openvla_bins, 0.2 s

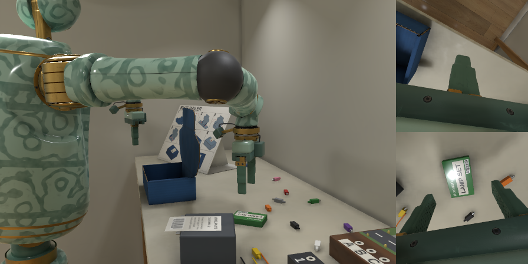R 129 137 909, 3 99 13, 38 -14 91, 86. L -245 39 1340, 2 99 13, -46 -11 88, 0. Base. Camera 1165, -3 -99 -14

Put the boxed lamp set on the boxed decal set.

129 136 127 128 130 128 199 128 128 128 128 128 128 1 128 128 128
